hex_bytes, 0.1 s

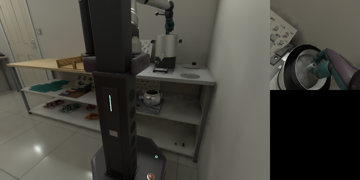R 300 -39 1279, 1 100 3, 36 -3 93, 11, tips 15 34 124, 23 61 125, 6 59 125, -10 43 56, -22 41 51. Base. Camera 1044, -1 37 93, 100 2 0

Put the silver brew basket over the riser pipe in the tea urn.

8037FB87F800800800FFF800800800800800800800800800800800800800800800800800800
